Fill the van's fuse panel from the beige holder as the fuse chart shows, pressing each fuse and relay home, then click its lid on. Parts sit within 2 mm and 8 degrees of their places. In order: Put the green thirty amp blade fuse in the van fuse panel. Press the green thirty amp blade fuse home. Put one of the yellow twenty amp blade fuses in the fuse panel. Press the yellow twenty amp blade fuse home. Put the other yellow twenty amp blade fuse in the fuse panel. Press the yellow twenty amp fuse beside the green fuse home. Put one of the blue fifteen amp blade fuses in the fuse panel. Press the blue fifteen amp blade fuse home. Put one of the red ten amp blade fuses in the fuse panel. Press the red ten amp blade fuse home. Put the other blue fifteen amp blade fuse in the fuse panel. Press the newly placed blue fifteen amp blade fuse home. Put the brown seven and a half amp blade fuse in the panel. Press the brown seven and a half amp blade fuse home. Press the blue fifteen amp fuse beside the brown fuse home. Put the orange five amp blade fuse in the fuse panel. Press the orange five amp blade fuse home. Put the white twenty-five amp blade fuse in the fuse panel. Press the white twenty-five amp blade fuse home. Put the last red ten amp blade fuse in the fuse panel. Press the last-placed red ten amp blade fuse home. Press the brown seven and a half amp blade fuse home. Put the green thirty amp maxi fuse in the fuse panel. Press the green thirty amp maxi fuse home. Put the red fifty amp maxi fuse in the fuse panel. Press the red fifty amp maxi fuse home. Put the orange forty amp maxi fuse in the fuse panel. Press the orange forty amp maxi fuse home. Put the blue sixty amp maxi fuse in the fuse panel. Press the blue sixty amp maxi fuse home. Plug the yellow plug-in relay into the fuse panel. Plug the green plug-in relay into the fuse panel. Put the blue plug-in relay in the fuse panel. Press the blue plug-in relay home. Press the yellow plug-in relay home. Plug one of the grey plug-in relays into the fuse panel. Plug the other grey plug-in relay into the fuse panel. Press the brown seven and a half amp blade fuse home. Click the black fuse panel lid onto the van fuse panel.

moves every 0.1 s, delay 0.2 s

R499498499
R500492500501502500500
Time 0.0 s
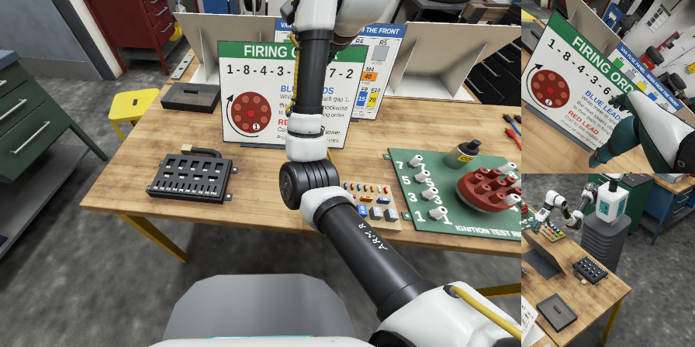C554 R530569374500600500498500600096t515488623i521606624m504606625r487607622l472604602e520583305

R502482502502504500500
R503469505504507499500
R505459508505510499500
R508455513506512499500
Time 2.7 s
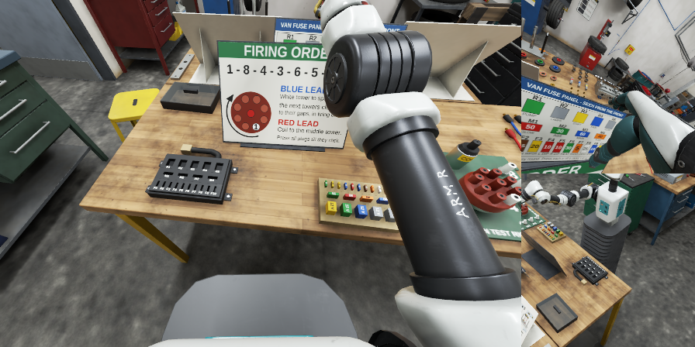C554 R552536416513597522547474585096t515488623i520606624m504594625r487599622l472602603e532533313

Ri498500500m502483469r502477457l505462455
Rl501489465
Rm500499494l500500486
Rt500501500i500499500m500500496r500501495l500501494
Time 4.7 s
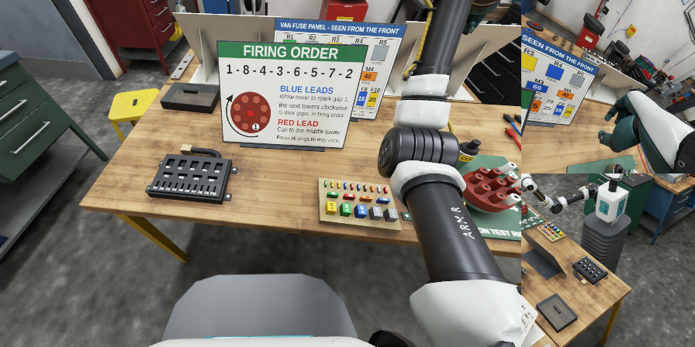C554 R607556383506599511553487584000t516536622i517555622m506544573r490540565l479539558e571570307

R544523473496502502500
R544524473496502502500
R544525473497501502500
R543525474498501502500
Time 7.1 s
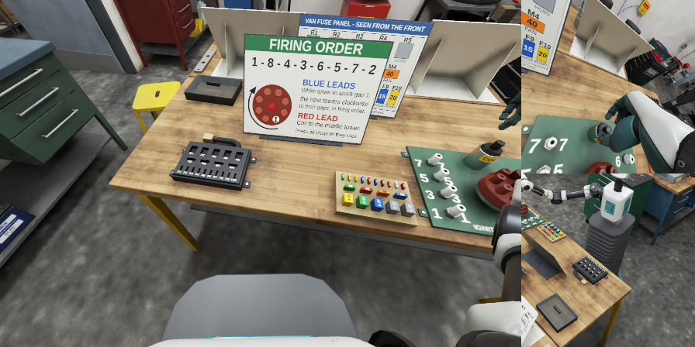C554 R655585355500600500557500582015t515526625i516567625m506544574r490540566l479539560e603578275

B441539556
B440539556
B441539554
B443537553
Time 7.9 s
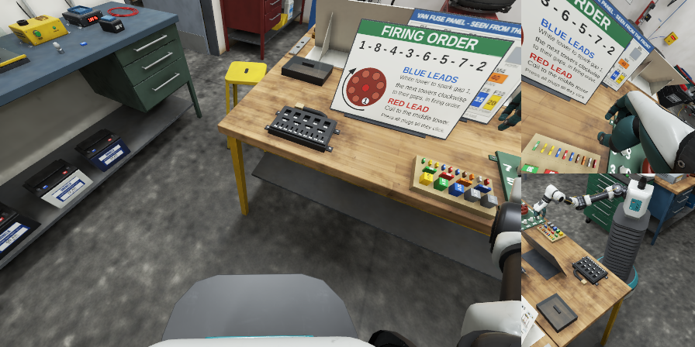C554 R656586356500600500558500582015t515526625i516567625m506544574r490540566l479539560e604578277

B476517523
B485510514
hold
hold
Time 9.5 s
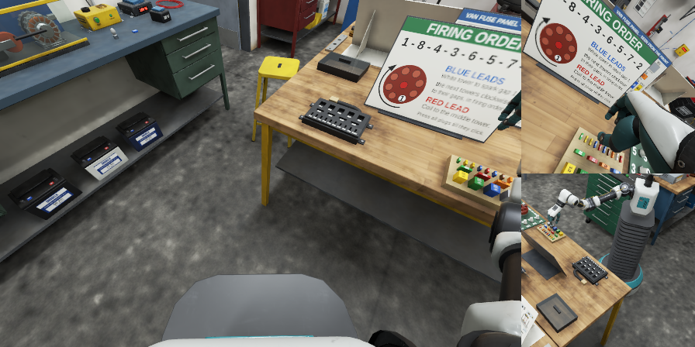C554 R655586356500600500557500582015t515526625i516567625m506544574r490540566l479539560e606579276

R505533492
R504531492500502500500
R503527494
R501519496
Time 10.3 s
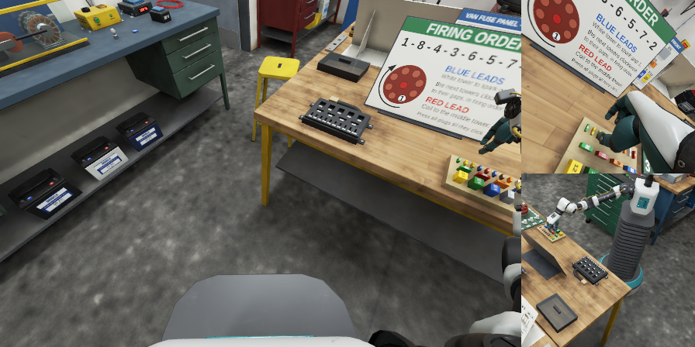C554 R658606353500600500559500581015t515526625i516567625m506544574r490540566l479539560e609585265

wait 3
R498496498
hold
R498496498
hold
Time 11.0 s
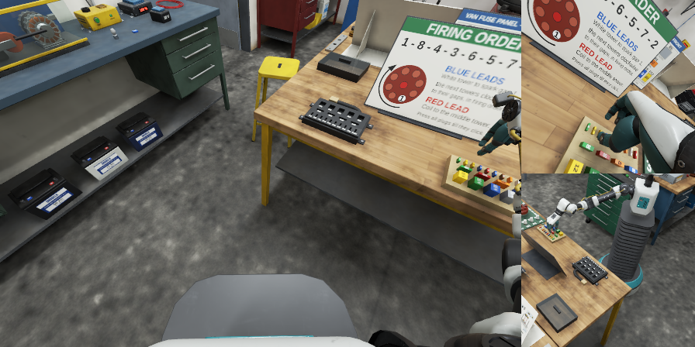C554 R658607352500600500559500581015t515526625i516567625m506544574r490540566l479539560e609585264

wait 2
R496505503
R493512506500499500500
R492516506
R495511503
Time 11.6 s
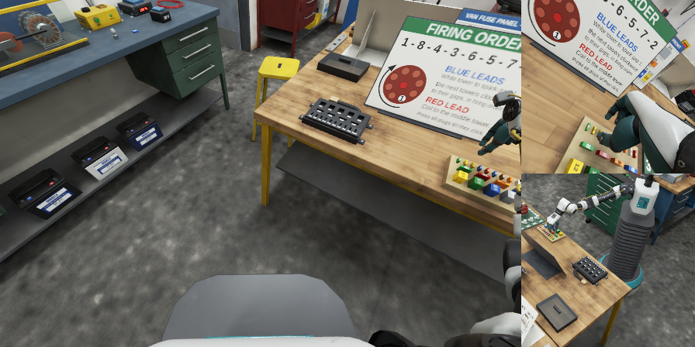C554 R658607353500600500559500581015t515526625i516567625m506544574r490540566l479539560e609585265

R497506501
hold
hold
hold
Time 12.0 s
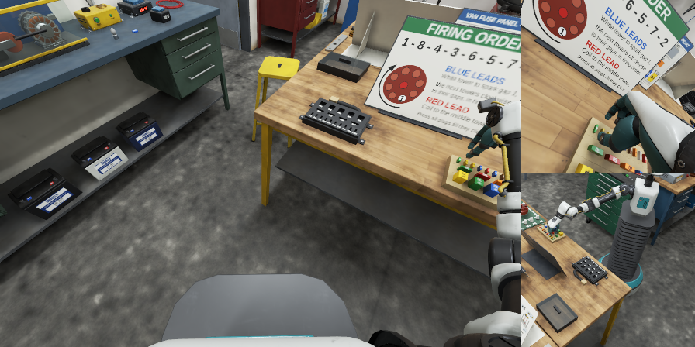C554 R656613355500600500559500581015t515526625i516567625m506544574r490540566l479539560e606588266

R499506499500499500500
R499515499
R499520498
R499518498
R499512499
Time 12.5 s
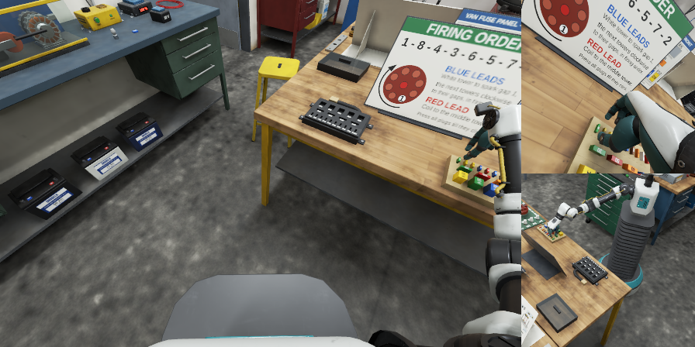C554 R656616355500600500558500582015t515526625i516567625m506544574r490540566l479539560e606589266

R499508499
R499503499
R499500498
hold
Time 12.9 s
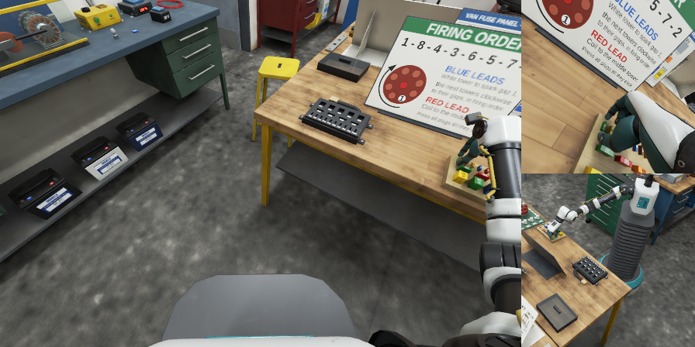C554 R656622355500600500558500582015t515526625i516567625m506544574r490540566l479539560e605592265

Rt500506500i500496500
hold
Rt500506500i500496500
Rt500506500i500496500
Rt500506500i500495500
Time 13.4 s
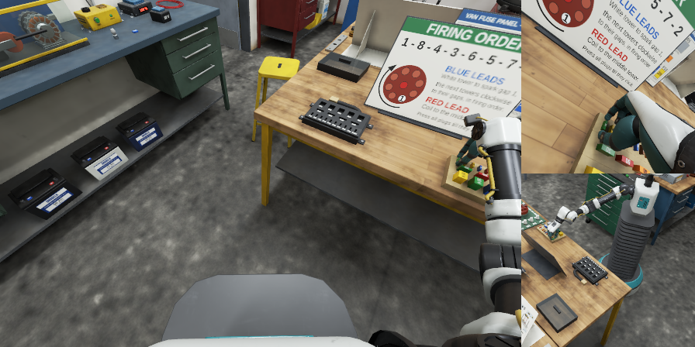C554 R656623355500600500558500582009t515530625i516564625m506544574r490540566l479539560e605592265

Rt500503499i500498499
Rt501507497i501493498m500500498r500500498l500500498
Rt501512495i502489496m500500497r500500497l501500497
Rt501513496i502488496m500500497r500500497
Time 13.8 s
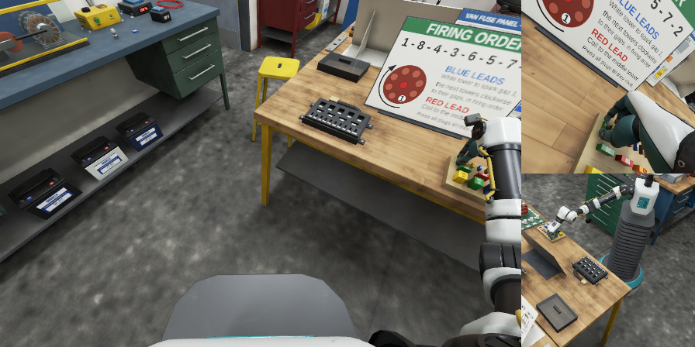C554 R656623355500600500558500582006t515532625i516563625m506544574r490540566l479539559e605592265

Rt501513496i502487496m500500497r500500497l501501497
Rm500500497r500500497
Rm500500497r500500497l500500498
Rm500500497r500500497l500500498
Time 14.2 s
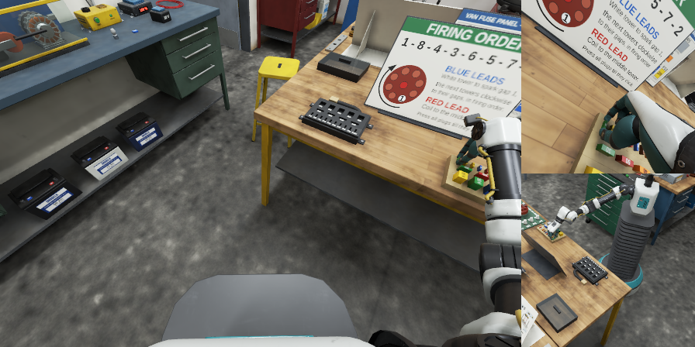C554 R656623355500600500558500582005t515533624i516562625m506544570r490540562l479540556e605592265

hold
R499496499m500500497r500501497l500501498
R499494499
R499492499m500500497r500501498l500501498
R499491499
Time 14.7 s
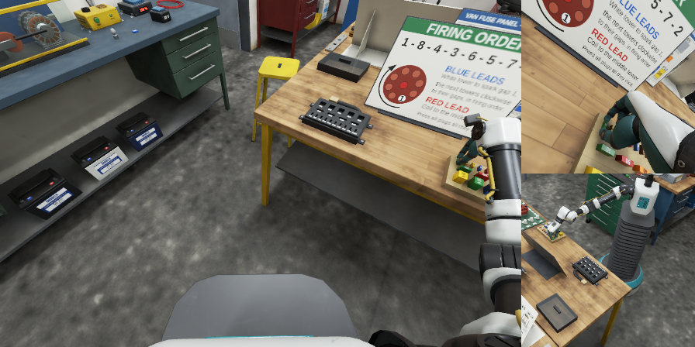C554 R656622355500600500558500582005t515533624i516562625m506544566r490541558l478540553e605591265

R499489499
R498487499m500501498r500501499l500501499
R498483499
R497479499
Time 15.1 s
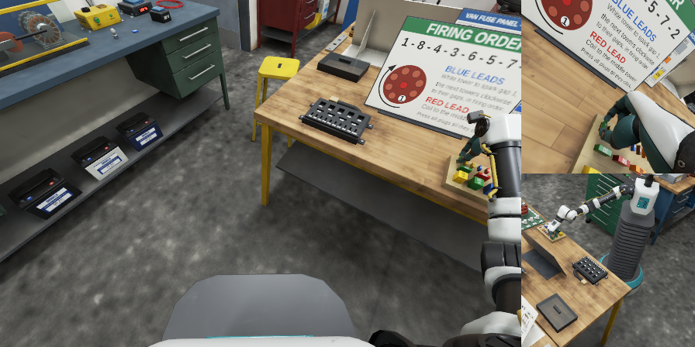C554 R656620355500600500558500582005t515533624i516562625m506544564r490541557l478541552e605591265

R490476503r499501499
R479477508
R466481516
R457486520
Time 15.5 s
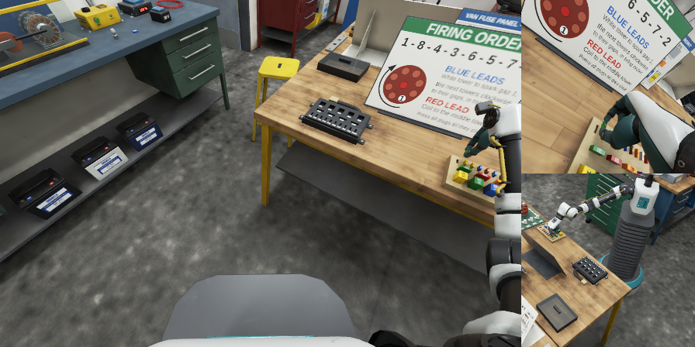C554 R654612356500600500558500582005t515533624i516562625m506545562r490542556l478542551e605589268

R451490523501499500500
R449491523
R449492523
R449492523500500499500
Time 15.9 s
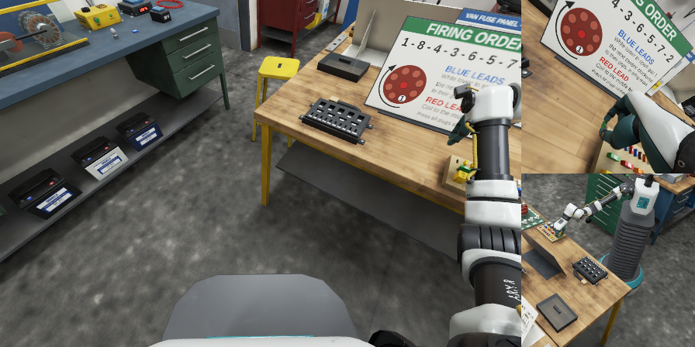C554 R639607363500600500557500582005t515533624i516562625m506545562r490543556l478542551e598593275

R449493524
R449493524501500499500
R450493523
R450493523
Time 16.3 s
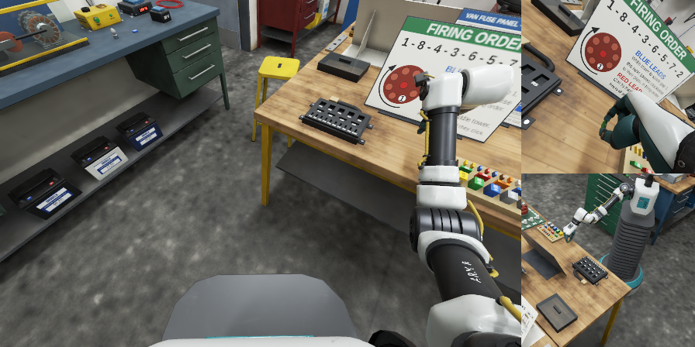C554 R619605373501600501557499582005t515533624i516562625m506545562r490543556l478542551e583597287

R449493523
R449493524
R450494523501499499500
R451494523
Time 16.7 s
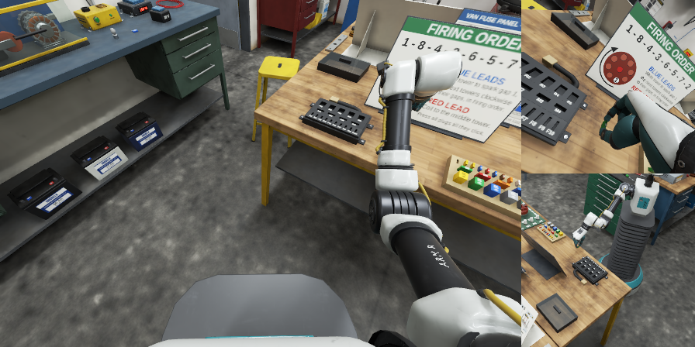C554 R597603384501600502557498582005t515533624i516562625m506545562r490543556l478542551e561596298

R454495521
R458495519501500500500
R465498515
R472501512
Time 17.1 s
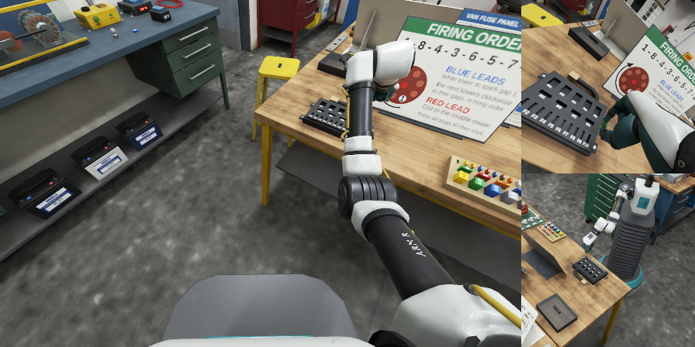C554 R580601392502600502556497583005t515533624i516562625m506545562r490543556l478542551e550593303

R481503508
R487505505
R494503502
hold
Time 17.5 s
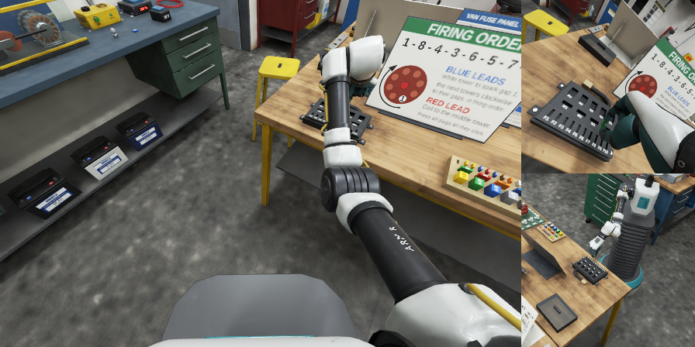C554 R568602398502600503557496582005t515533624i516562625m506545562r490543556l478542551e541589305

hold
Rt502512497
hold
hold
R499507498t502515495i502485495m500500501
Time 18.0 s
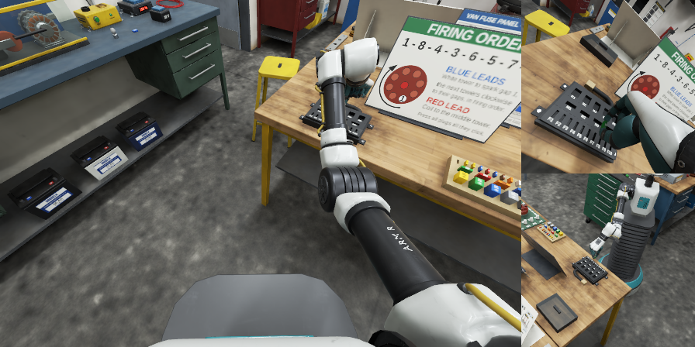C554 R567603399502600503557496582005t515533624i516562625m506545562r490543556l478542551e541589305

R498516497t503522491i503478491
R498522496t503523491
R498521497t502523491i504477490
R498519497
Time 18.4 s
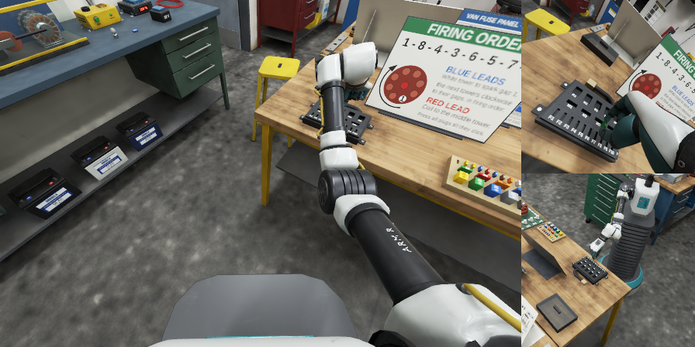C554 R567608398502600503557497582005t516534624i515562625m506545563r490543556l478542551e541593303

R498516498
R499512499
R499509499
hold
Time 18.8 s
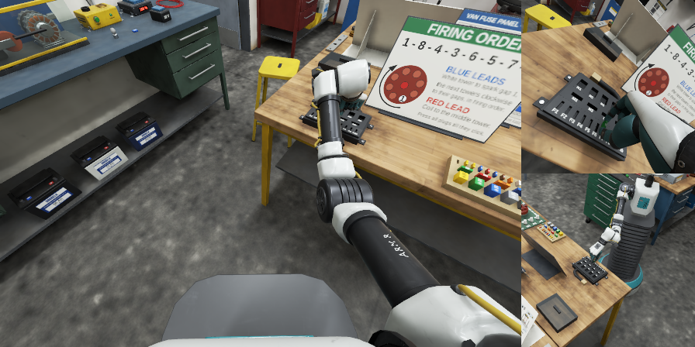C554 R567615397502600503557497582004t516534624i515562625m506545563r490543556l478542551e540596302

hold
hold
R499498499
hold
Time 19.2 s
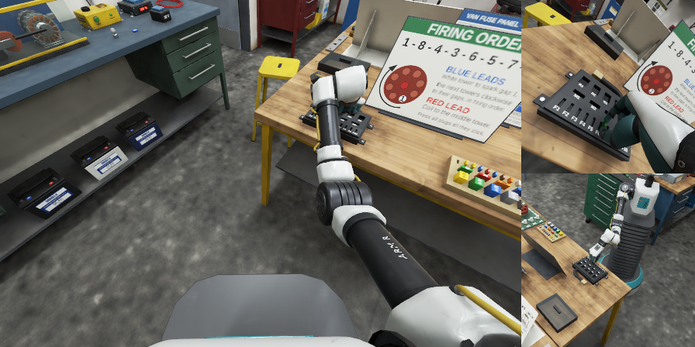C554 R567617397502600503557496582005t516534624i515562625m506545563r490543556l478542551e541597301

Rt502528488i505472487
R499499499t503529488i506471487
R499500500t503529487
R498502500
R498501500
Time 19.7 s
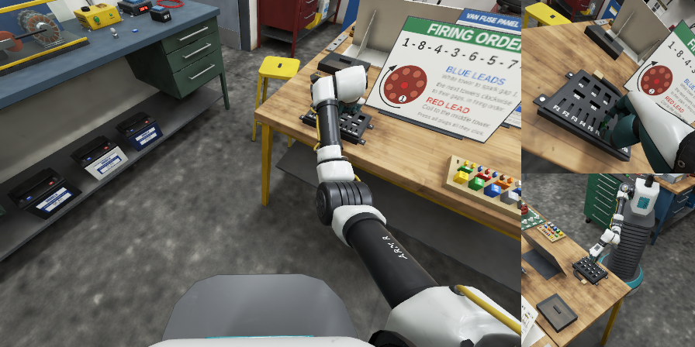C554 R567618398502600503557496582004t515534624i515561625m506545563r490543556l478542551e541597301

hold
hold
R499500499t504533484i507466482
R499501499t505536482i508462479
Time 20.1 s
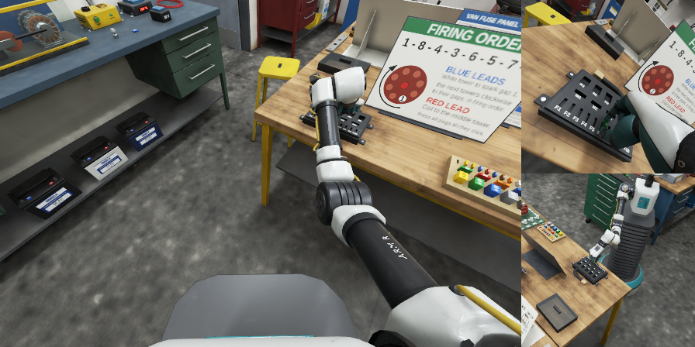C554 R566618398502600503557496582004t515534624i515562625m506545563r490543556l478542551e540597301

R499502499t505537481i508462478
R500502499
R500502499
hold
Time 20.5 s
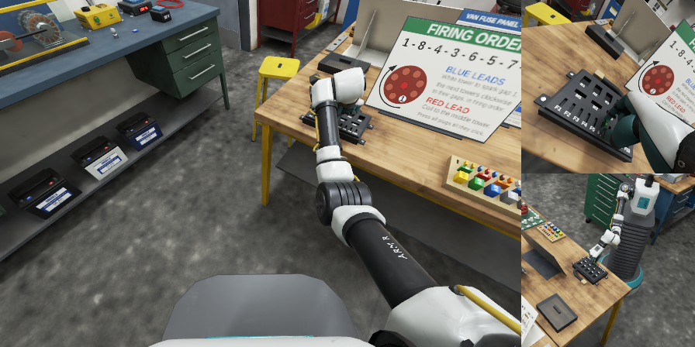C554 R566619398502600503557496582004t515535624i516562625m506545563r490543556l478542551e540597301

hold
R499502498
R499503498
R499504498
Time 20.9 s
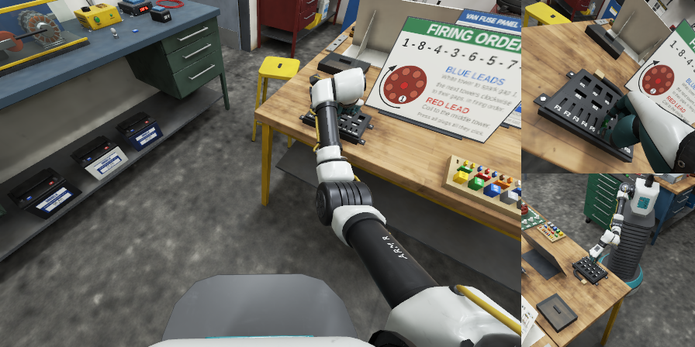C554 R567619398502600503557496582004t515534624i516562625m506545563r490543556l478542551e541597301

R499505498
hold
hold
hold
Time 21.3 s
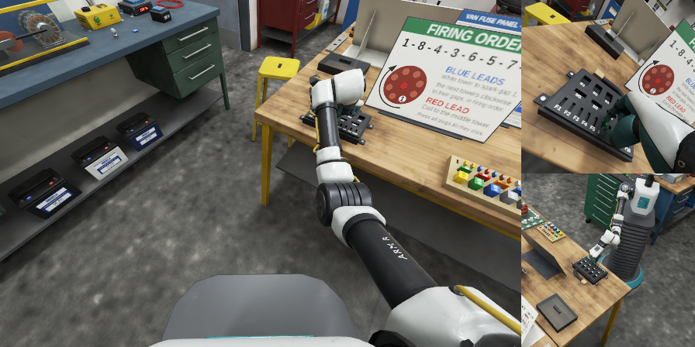C554 R567619398502600504557496582004t515535624i516562625m506545563r490543556l478542551e541597301

R499505499
R499506499
R499507498
R499508498
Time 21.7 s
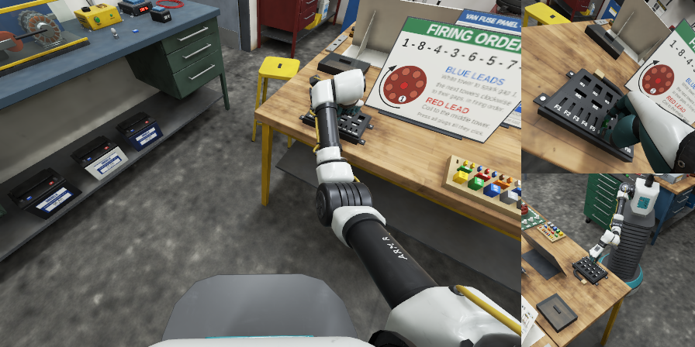C554 R567620399502600504557496582004t515535624i516562625m506545563r490543556l478542551e541597301

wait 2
R499509498
R499510498
R499511498
R499512498
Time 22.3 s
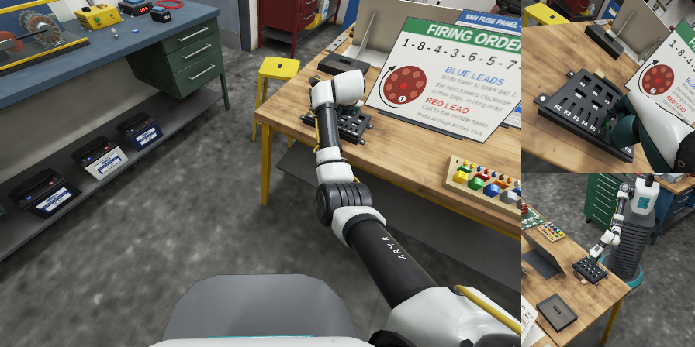C554 R567620399502600504557495582004t515535624i516562625m506545563r490543556l478542551e541597301

hold
Rt506538479i508463479
hold
hold
R499508499
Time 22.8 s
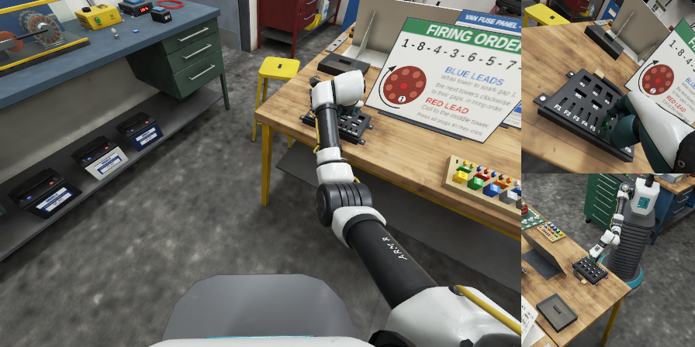C554 R567620399502600505557495582003t515535624i516562625m506545563r490543556l478542551e541597302

R499505499
R499501499
R499499499
R499498499
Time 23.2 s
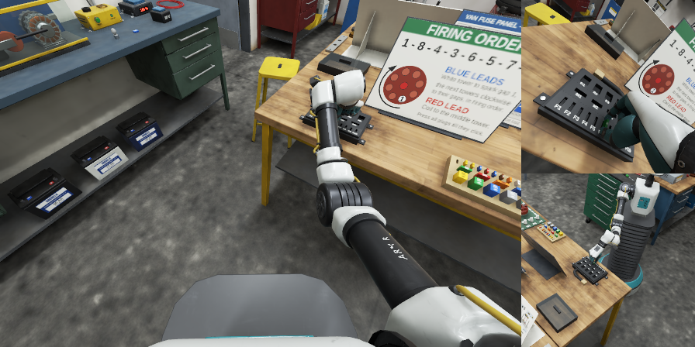C554 R567620398502600504557496582003t515535623i515562625m506545563r490543556l478542551e541597301

hold
hold
hold
Rt504530486i506470486
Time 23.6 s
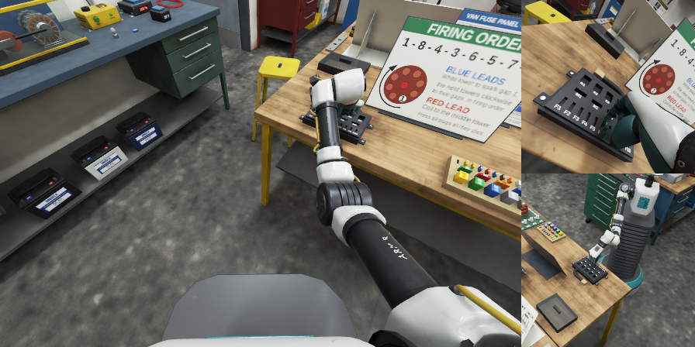C554 R567620398502600503557497582003t515535623i515562625m506545563r490543556l478542551e541597301

Rt501511497i502489497
Rt500499500i500501500
Rt500497500i500503500
Rt501496500i500504500
Rt500497500
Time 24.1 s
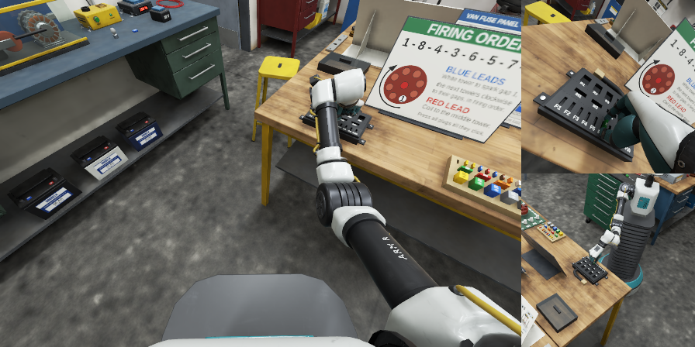C554 R567620398502600503557496582006t515533624i515564625m506545563r490543556l478542551e540597301

hold
Ri500499500
Rt500497500m500499504r500498503l500500502
R499496499m500498507r500498506l501498505
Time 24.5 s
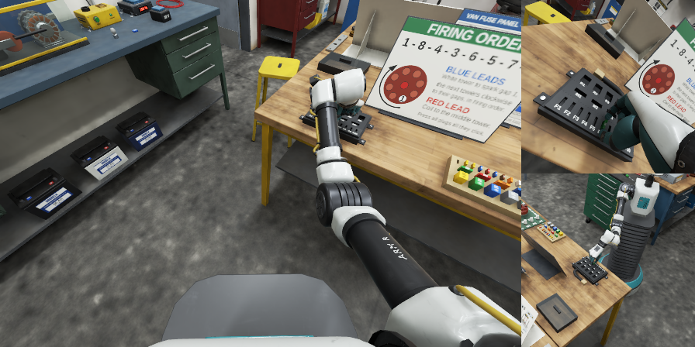C554 R567620398502600503557496582011t515530624i515567625m506545563r490543556l478542551e540597301

R499493499m500498505r500499504l501496505
R498489500501500499500i499500500m500498504r500501505l500499504
R498488500m500499503r500500505l500500503
R498490499501500499500m500500502l500501503
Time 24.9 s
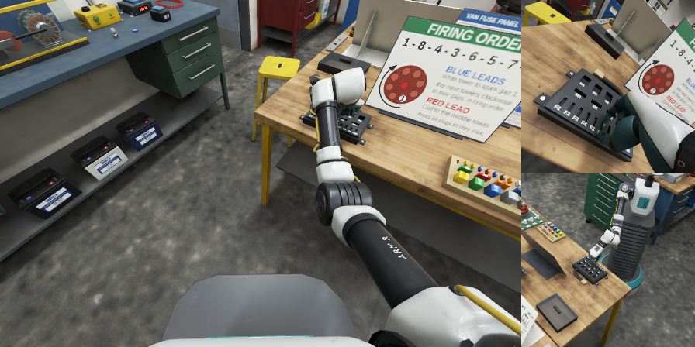C554 R567618398502600503557496582012t515527624i515566625m506543569r490541561l478539556e540596301

R499494499m500500502
R499497499t500499501m500501502l501500501
Rr500500501
hold
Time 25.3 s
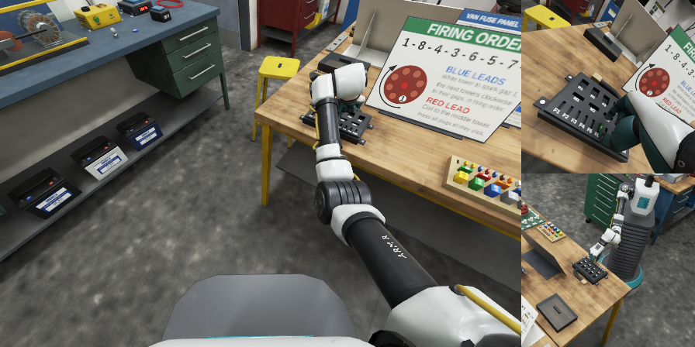C554 R566616398503600504557495582012t515527624i515567625m507542571r490541565l478540559e540596301

Rt500506500i500494500m500501502l500499501
hold
Rt500506500i501494500
Rt500505500i501494500
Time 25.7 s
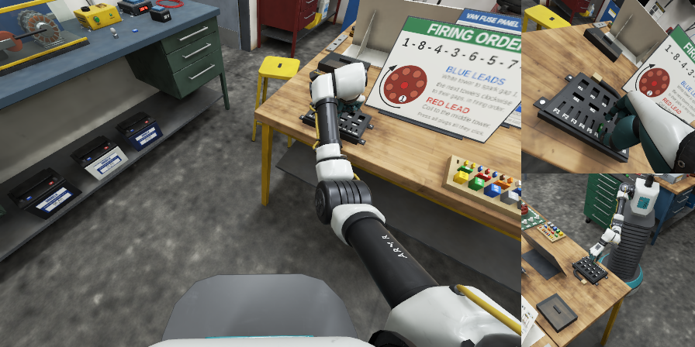C554 R566615398503600504557495582007t515531625i515562626m507543574r490541566l478539560e540596301

Rt500505500i501495500
Rt500502499i500498499
Rt501512496i502488496m500500498r500500499l501500499
Rt500501500i500499500m499500500r500499500l501500500
